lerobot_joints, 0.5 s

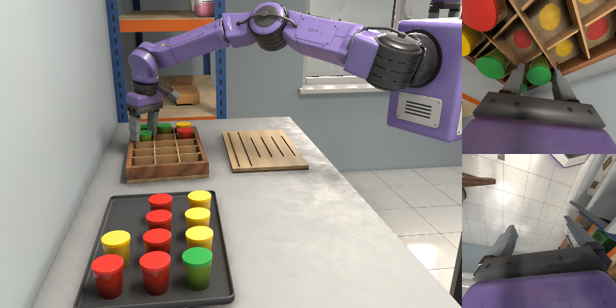R joints 169 -20 -41 109 50 -91 -19, 383 -398 301, 0 0 -100, 0 100 0, 94. L joints 108 20 -43 44 62 -73 -5, 595 601 59, 15 7 -99, -39 92 0, 56. Torso joints 675. Base. Camera -525 1014 425, 79 -50 -35, -53 -85 -1
{"right_j1.pos": 169.3, "right_j2.pos": -19.7, "right_j3.pos": -41.5, "right_j4.pos": 109.3, "right_j5.pos": 49.6, "right_j6.pos": -91.4, "right_j7.pos": -18.9, "right_grip.pos": 100, "left_j1.pos": 108.0, "left_j2.pos": 19.7, "left_j3.pos": -43.1, "left_j4.pos": 44.3, "left_j5.pos": 62.1, "left_j6.pos": -73.3, "left_j7.pos": -5.1, "left_grip.pos": 59, "t1.pos": 675.0, "forward.pos": 0.0, "left.pos": 0.0, "turn_left.pos": 0.0}

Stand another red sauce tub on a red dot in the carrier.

{"right_j1.pos": 169.3, "right_j2.pos": -19.8, "right_j3.pos": -41.4, "right_j4.pos": 109.5, "right_j5.pos": 49.6, "right_j6.pos": -91.3, "right_j7.pos": -18.9, "right_grip.pos": 100, "left_j1.pos": 119.5, "left_j2.pos": 16.8, "left_j3.pos": -49.2, "left_j4.pos": 59.6, "left_j5.pos": 62.9, "left_j6.pos": -74.0, "left_j7.pos": -13.5, "left_grip.pos": 59, "t1.pos": 675.3, "forward.pos": 0.2, "left.pos": 0.0, "turn_left.pos": 0.0}
